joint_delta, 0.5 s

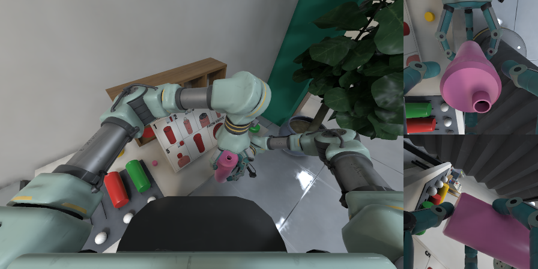R joints 72 34 -121 75 -150 -99 -103, 352 -87 927, -63 78 -1, -1 1 100, 56, tips 0 -32 146, 34 19 146, -32 19 145. L joints 86 -2 -75 109 141 -135 -133, 346 -85 1055, 1 1 -100, -40 -92 -2, 84, tips 0 50 146, 42 -26 146, -43 -24 147. Torso joints 409. Base. Head 0 48. Camera 106 -2 1442, 67 0 -75, 0 -100 0

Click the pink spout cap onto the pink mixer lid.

R500499500500500501500485t500508497i464493486m533492488 L503638569574542647633501t500500500i501501501m500500500 B500500500 E501500
